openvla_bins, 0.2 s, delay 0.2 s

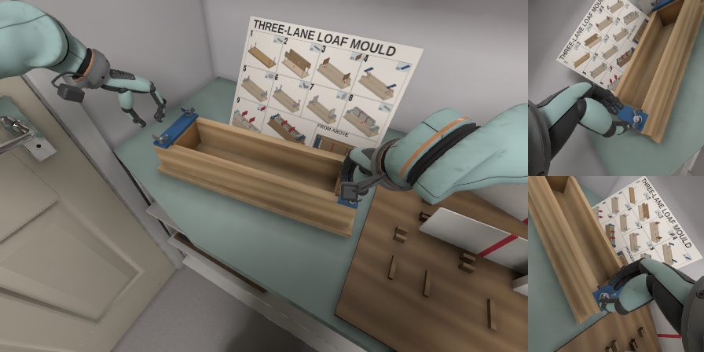R 155 22 424, 0 65 76, -3 -76 65, 27, tips 16 17 105, 20 56 105, 6 56 105. L -242 -121 505, 0 65 76, -77 48 -42, 21, tips 12 -22 104, 20 -56 105, 5 -56 105. Base. Head 0 40. Camera 468, 0 -65 -76

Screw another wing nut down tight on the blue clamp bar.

141 115 121 128 133 133 70 128 129 128 128 128 128 128 128 128 128 128 128 128 128 128 67 128 128 128 128 128 128 128 128 128 128 128 128 128 128
